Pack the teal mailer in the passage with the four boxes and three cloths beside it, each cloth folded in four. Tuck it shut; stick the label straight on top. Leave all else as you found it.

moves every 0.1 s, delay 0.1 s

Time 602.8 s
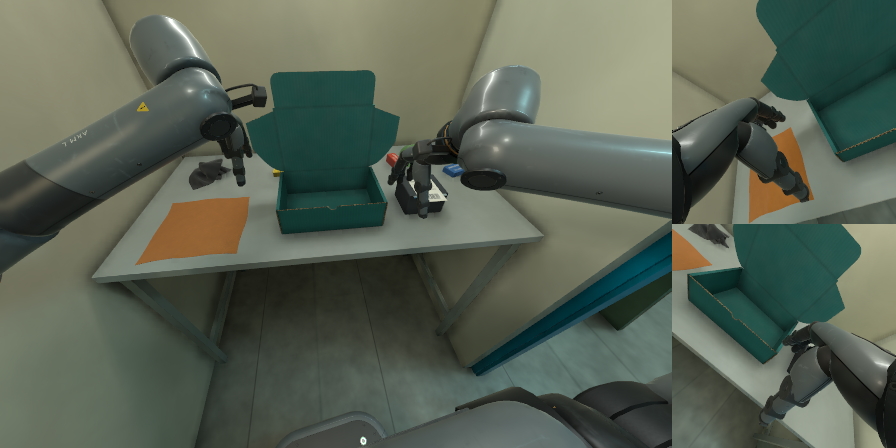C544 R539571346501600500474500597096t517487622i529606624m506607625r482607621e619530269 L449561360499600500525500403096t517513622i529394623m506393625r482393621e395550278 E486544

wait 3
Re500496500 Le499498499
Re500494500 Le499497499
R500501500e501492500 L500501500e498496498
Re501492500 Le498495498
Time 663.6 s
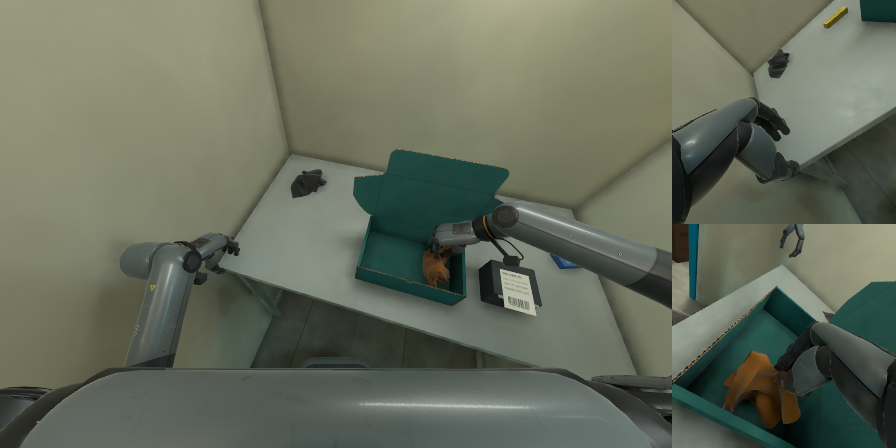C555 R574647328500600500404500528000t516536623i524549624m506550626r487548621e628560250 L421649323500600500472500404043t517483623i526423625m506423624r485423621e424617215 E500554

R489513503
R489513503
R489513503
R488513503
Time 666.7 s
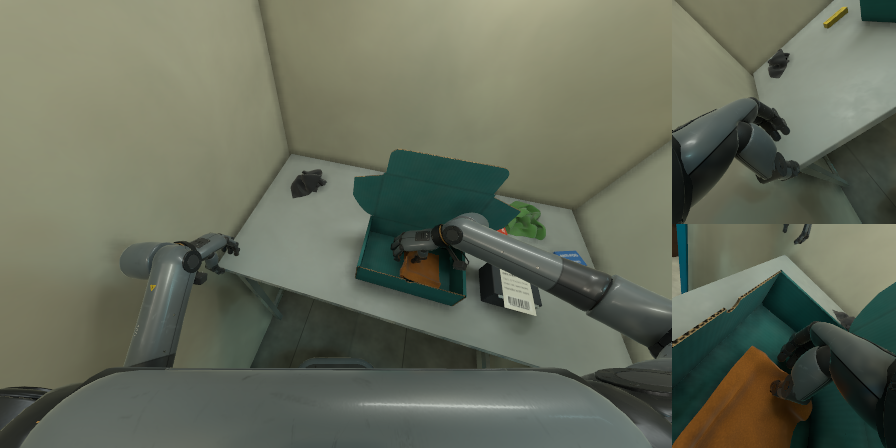C555 R557663333500600500404500528031t517523623i526571624m506571624r485571621e621580258 L421649323500600500472500404043t517483623i526423625m506423624r485423621e424617215 E500554

R496477501t500498500i500502500m500502500r500502500
R495471501e506484502
R495471500e506483502
R492471499
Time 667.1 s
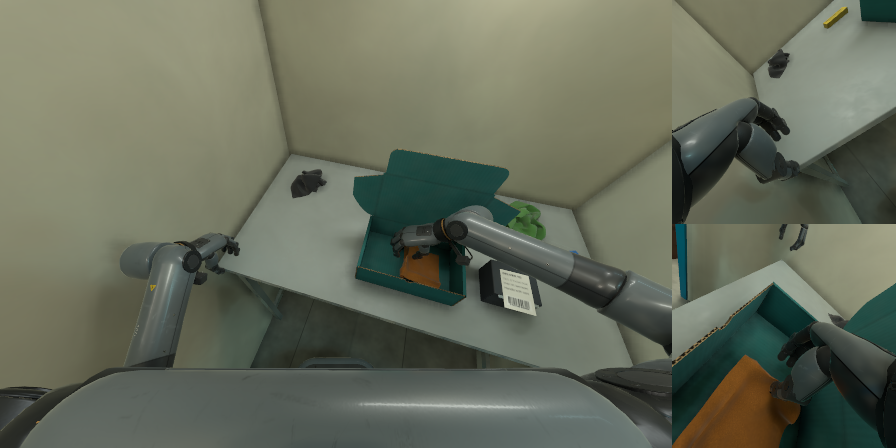C555 R556655334500600501404500528035t517521623i526573624m506573625r485573621e623575258 L421649323500600500472500404043t517483623i526423625m506423624r485423621e424617215 E500554

R488471499
R487471499
R487471499
R488471499
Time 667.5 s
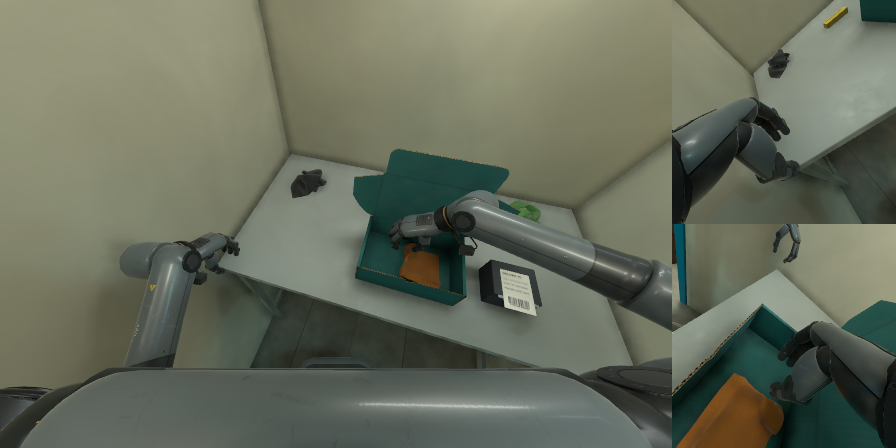C555 R551642333501600500404500528036t517521623i526573624m506573625r485573621e624570259 L421649323500600500472500404043t517483623i526423625m506423624r485423621e424617215 E500554

R488473499
R493483499
hold
hold
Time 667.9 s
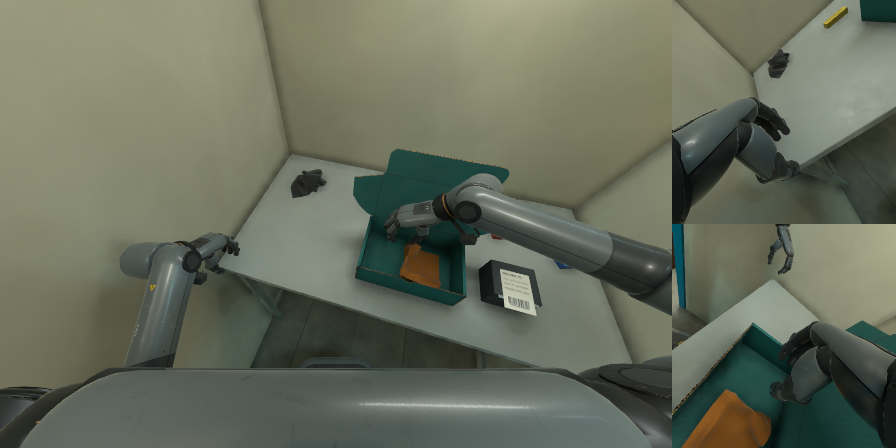C555 R547632333501600501404501528036t517521623i526573624m506573625r485573621e625566260 L421649323500600500472500404043t517483623i526423625m506423624r485423621e424617215 E500554

hold
hold
L507498514t500499500i500501500r500501500
L513496528t500498500i500502500m500502500
L516495534t500495500i500503500m500501500
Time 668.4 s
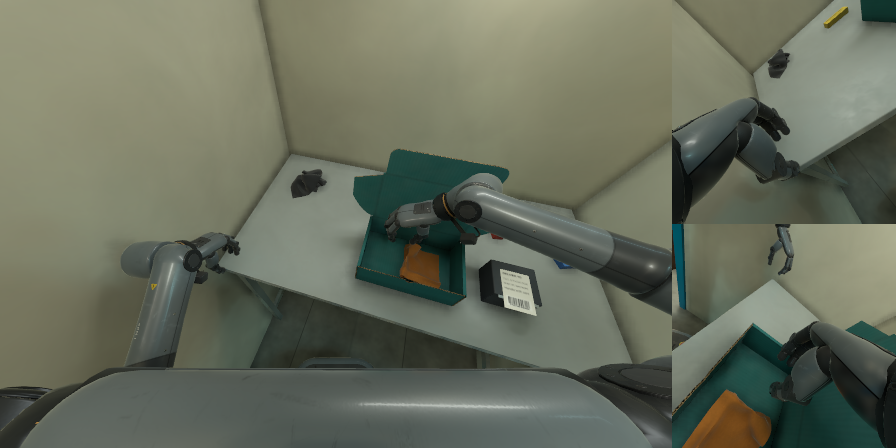C555 R547632333501600500404500528036t517521623i526573624m506573625r485573621e625566260 L422649325500600500472500404043t517483623i526423625m506423624r485423621e424617217 E500554

L517495535t500498500i500502500m500502500r500502500
R500500500 L517495533t500496500i500503500
L516495532t501491499i500506499m500503500r500502500
L516495533t500499500i500502500m500500501
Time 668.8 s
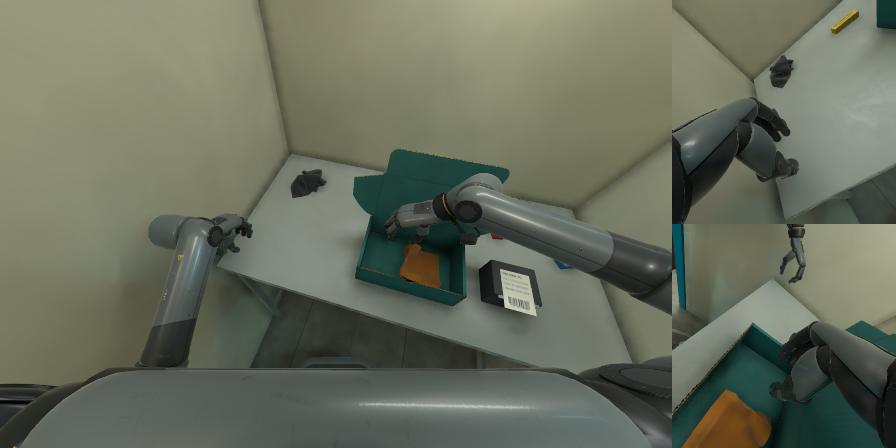C555 R547632332501600500404500528036t517521623i526573624m506573625r485573621e625566260 L429647340500600499471499404038t517480623i526426625m506425624r485425621e423620232 E500554

L517495534t500495499i500504499m500502500r500502500
L516497534t500503500i500498500
L516499534
L515501535
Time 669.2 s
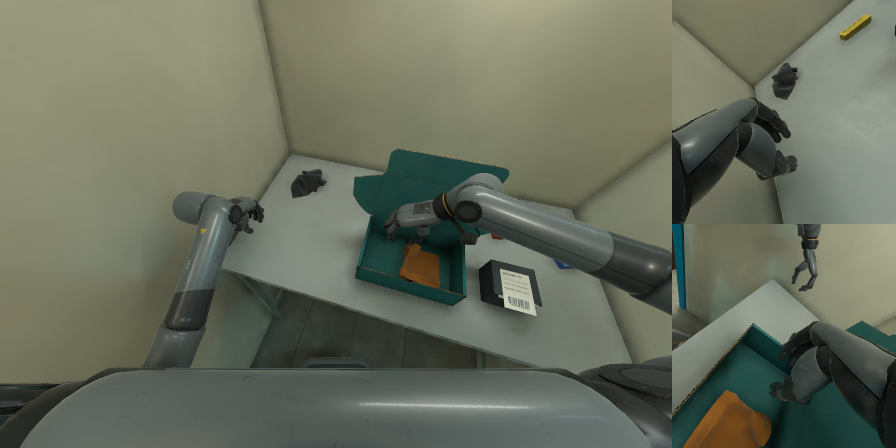C555 R547632332501600500404500528036t517521623i526573624m506573625r485573621e625566260 L436645355500600499471499404030t517475623i526431624m506427625r485427621e425620247 E500554

L515503536
L514505537
L515507538
L515508537
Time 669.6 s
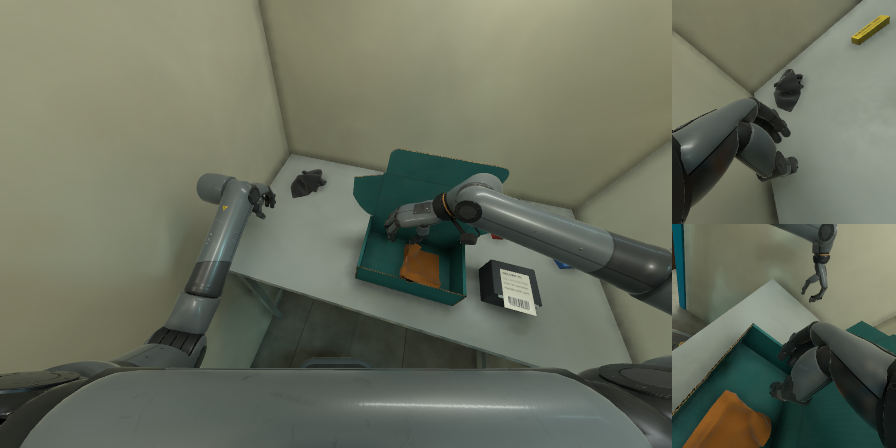C555 R547632333501600500404500528036t517521623i526573624m506573625r485573621e625566260 L443647371500600499471499404033t517478623i526428624m506428624r485428621e428617262 E500554

L515508538
L514508537
L514507537
L513507534
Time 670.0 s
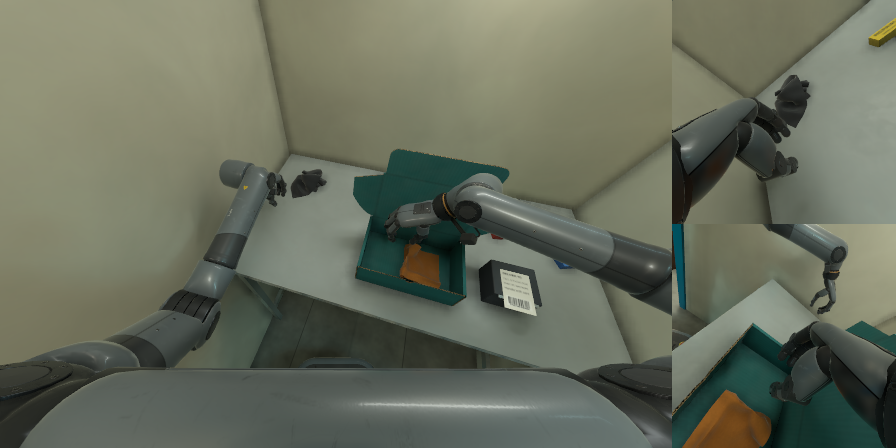C555 R547632332501600500404500528036t517521623i526573624m506573625r485573621e625566260 L449650387500600499471499404033t517478623i526428624m506428624r485428621e433611277 E500554

L512506529
L509504520e504486518
L505502512e499491510
Le498496504
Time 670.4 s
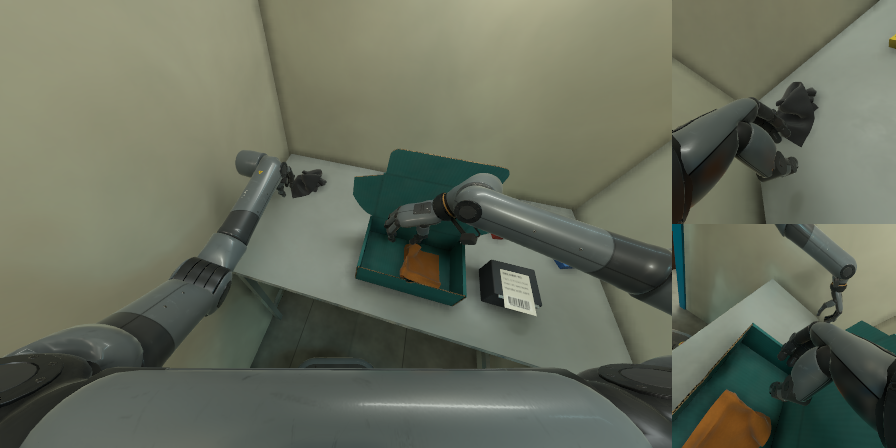C555 R547632332501600500404500528036t517521623i526573624m506573625r485573621e625566259 L454653399500600499471499404033t517478623i526428624m506428624r485428621e437603289 E500554

hold
hold
hold
hold
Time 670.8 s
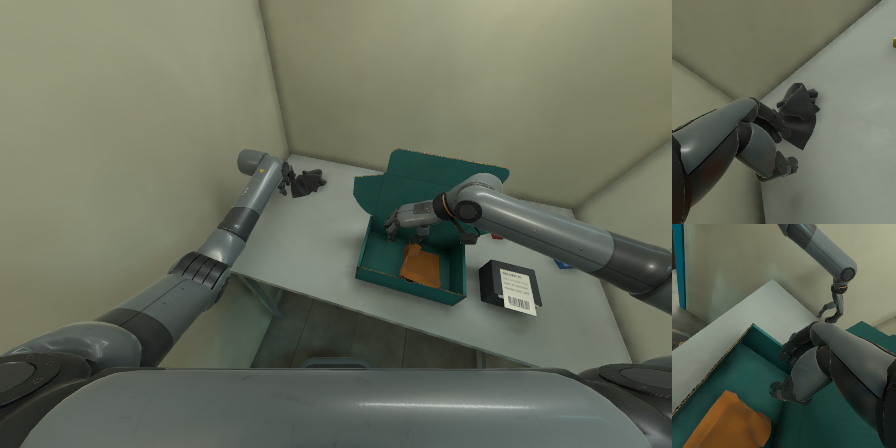C555 R547632332501600500404500528036t517521623i526573624m506573625r485573621e625566260 L454653400500600500471500404033t517478623i526428624m506428624r485428621e436602290 E500554

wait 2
R500499500e501500500 L500499500e499503500
Re501502500 Le499507500
Re501505500 Le498511500
R500499500e502506500 Le498513501
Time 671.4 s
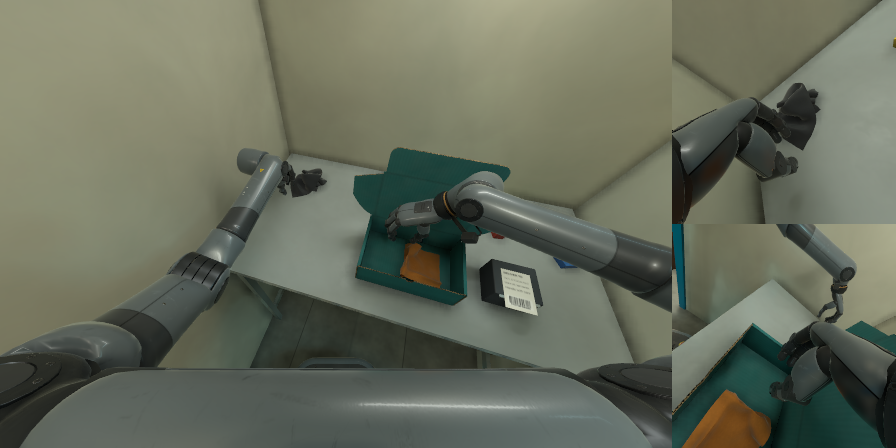C555 R547630333501600500404500528036t517521623i526573624m506573625r485573621e625565260 L454651401500600500471500404033t517478623i526428624m506428624r485428621e436602290 E500554

Re502507500 Le498515501
R499498500e502509500 Le498517501
Re502510500 Le497518502
Re502510500 Le497518502
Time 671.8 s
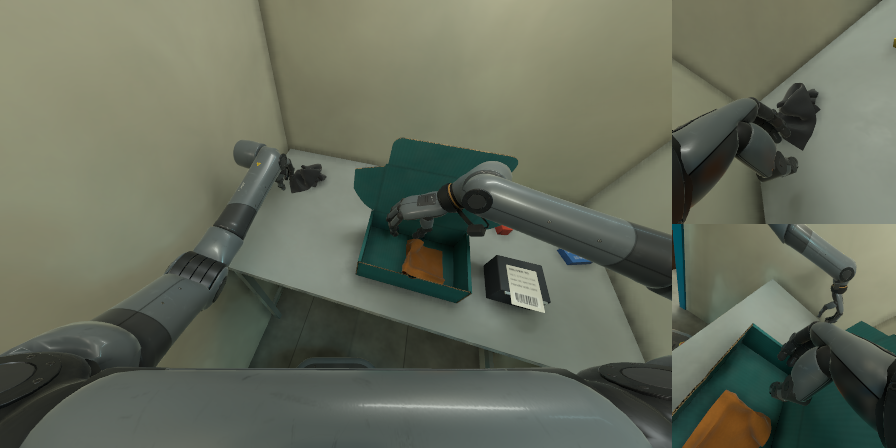C555 R547623333501600500404500528036t517521623i526573624m506573625r485573621e626562260 L454645401500600500471500404033t517478623i526428624m506428624r485428621e435602290 E500554

R500500500e501510500 Le498517502
R500500500500500501500e501510500 Le498516503
Re501509500 L500500500e498514503
R500500500e501508500 Le499512502
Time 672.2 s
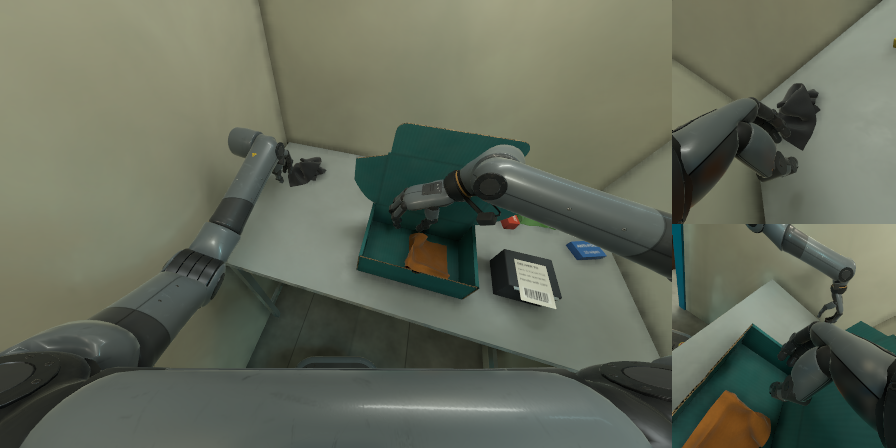C555 R547614332500600500404500528036t517521623i526573624m506573625r485573621e627557259 L454636401500600500472500404033t517478623i526428624m506428624r485428621e434600291 E500554

Re500507501 Le500509502
hold
hold
hold
